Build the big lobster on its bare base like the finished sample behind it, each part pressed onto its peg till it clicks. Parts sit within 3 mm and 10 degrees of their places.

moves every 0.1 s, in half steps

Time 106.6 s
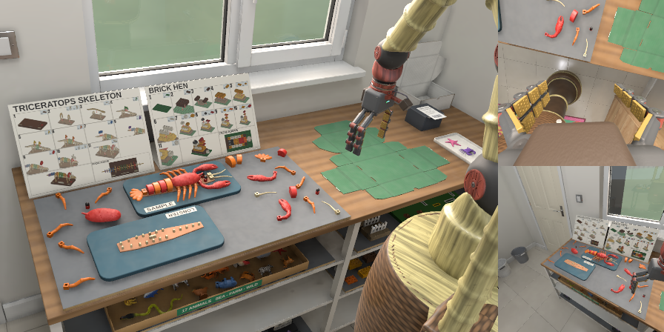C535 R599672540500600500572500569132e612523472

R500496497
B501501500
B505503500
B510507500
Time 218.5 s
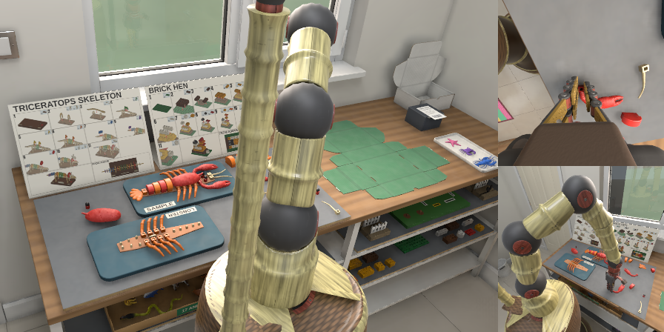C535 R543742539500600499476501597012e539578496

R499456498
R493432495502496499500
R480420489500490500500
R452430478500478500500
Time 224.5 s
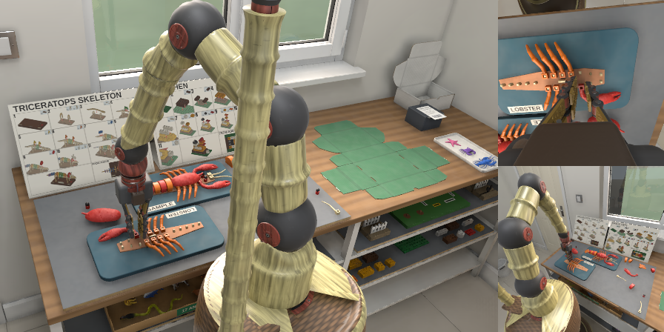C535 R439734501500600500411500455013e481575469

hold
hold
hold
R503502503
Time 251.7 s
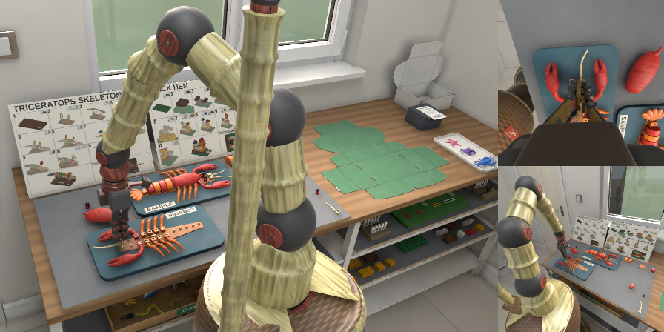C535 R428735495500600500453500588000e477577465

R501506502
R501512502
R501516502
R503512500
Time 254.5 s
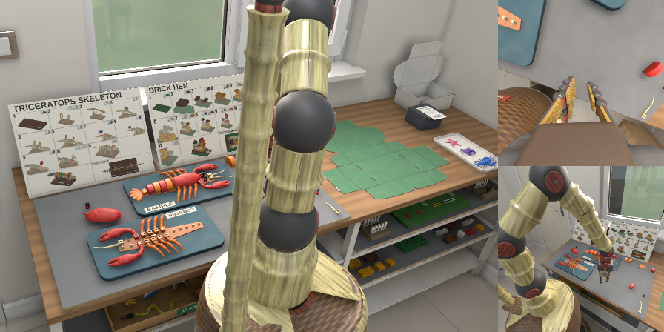C535 R535725532498600499562502579026e534566478

R621498546502536496500
R622498543502534496500
R620496541500530497500
R620496541500530497500
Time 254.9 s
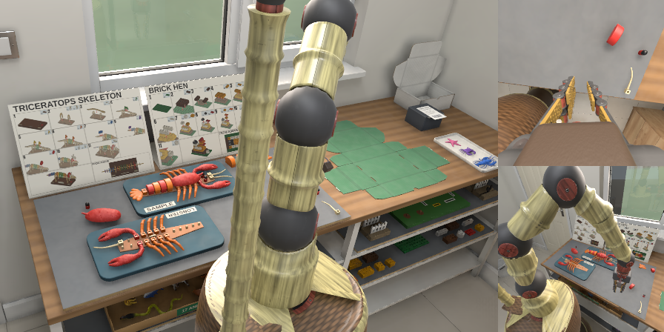C535 R561725541498600500579502561026e546570484

R620496544500528497500
R619498543500526497500
R608502539502522496500
R590510531502518496500
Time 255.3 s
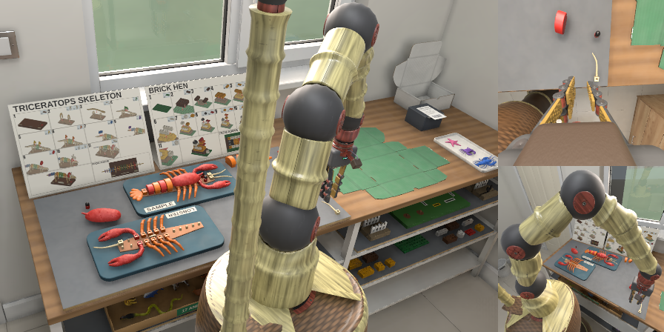C535 R586725550499600500590501544026e559575490

R558534518500512497500
R530554511
R511552504
R503532500
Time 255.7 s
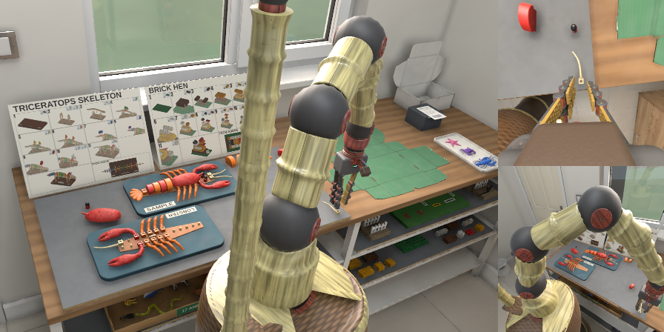C535 R594735553499600499592501540026e565583496

R500512497
hold
hold
hold
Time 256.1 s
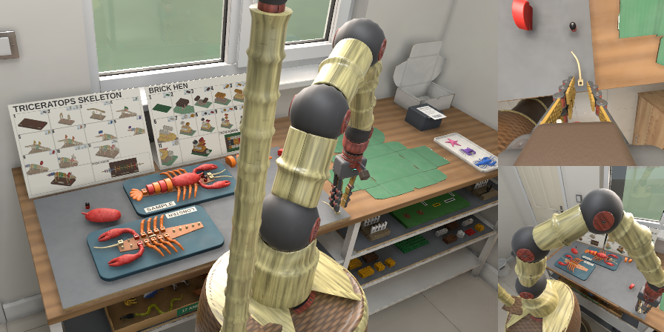C535 R594737553500600500592500540026e566584497

R499498498
R497498497
hold
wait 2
R499504496
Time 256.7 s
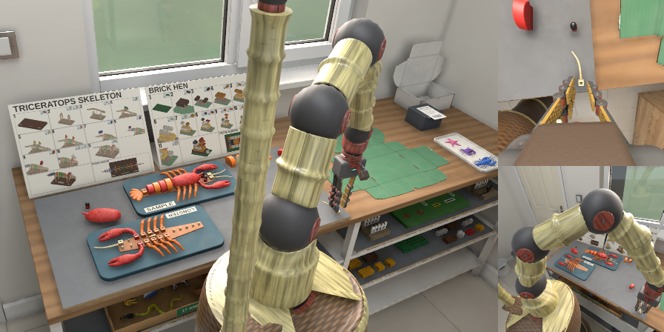C535 R594737553500600500592500540026e565584497

R500512494
R500518494
R500518497
R500512497502502499500
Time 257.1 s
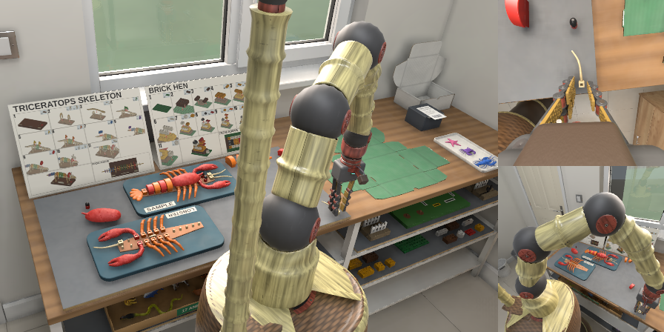C535 R594741552500600499592500540026e566586498

R500506497
hold
hold
R500496500500500500474
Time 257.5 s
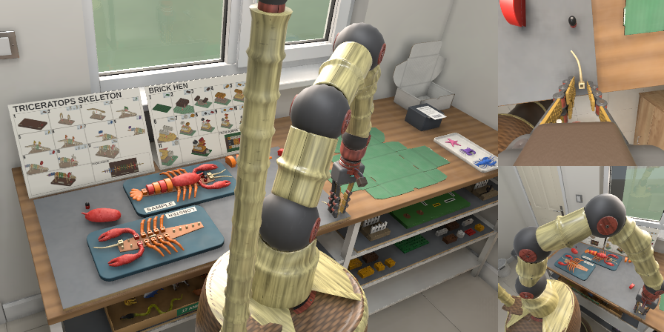C535 R594742552500600500592500539026e566587499

hold
hold
hold
hold
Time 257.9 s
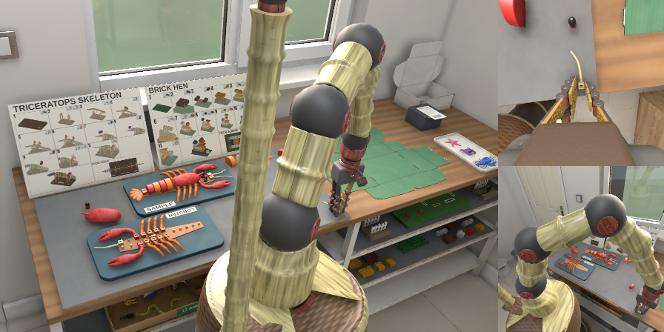C535 R594742553500600500592500539014e566587499

hold
hold
hold
hold
hold
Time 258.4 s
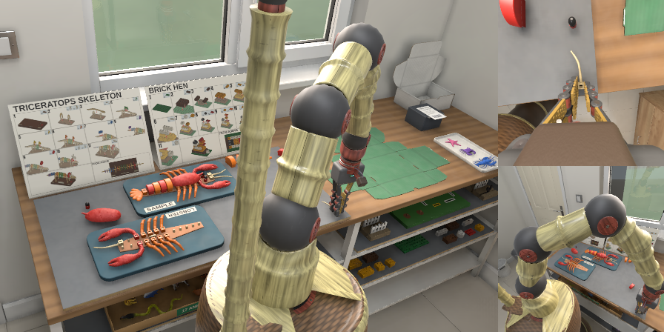C535 R594742553500600500592500539012e566587499

R500478497
R499456496
R493432495501498502500
R480422489498496501500
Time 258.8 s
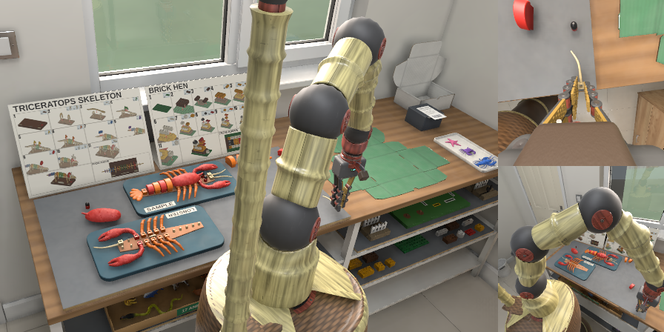C535 R594734552500600501592500539012e564582495

R453428480498492501500
R424450468498486501500
R401474459500480500500
R389490454500476500500
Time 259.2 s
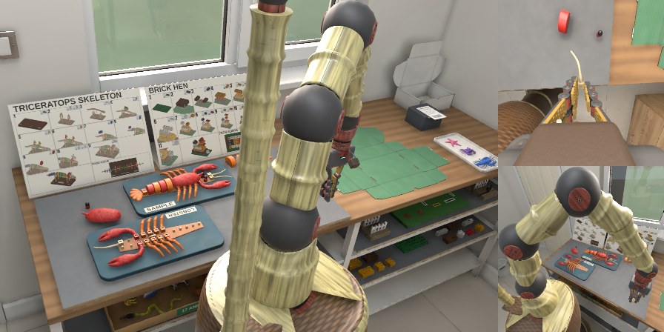C535 R579723547501600501588499548012e554572486

R384498452498474501500
R383498453500472503500
R382498452500470503500
R383498450500468503500
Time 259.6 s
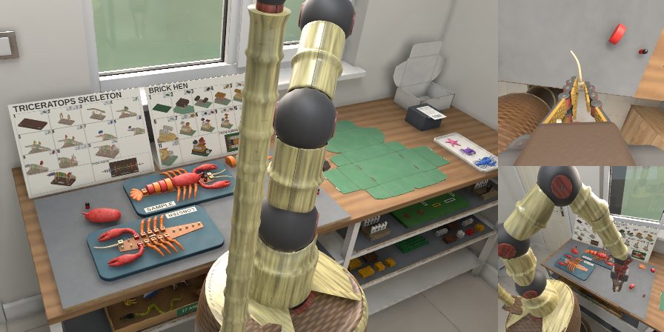C535 R553723537501600501576499565012e541567480

R383498450500466503500
R383498450497464503500e450486485
R382496452497462503500
R381498454500460503500
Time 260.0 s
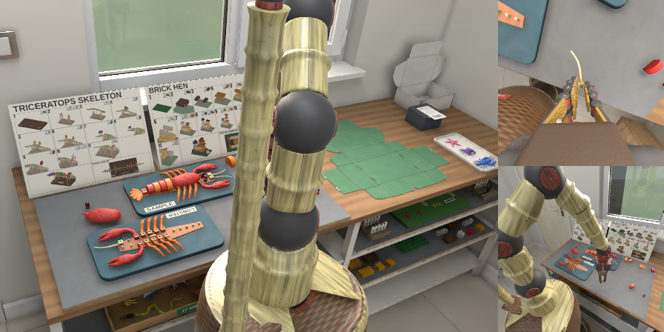C535 R528723528501600500556499583012e529564475

R382500452500458503500
R382498452498458504500
R380496450498456504500
R382498452498456504500
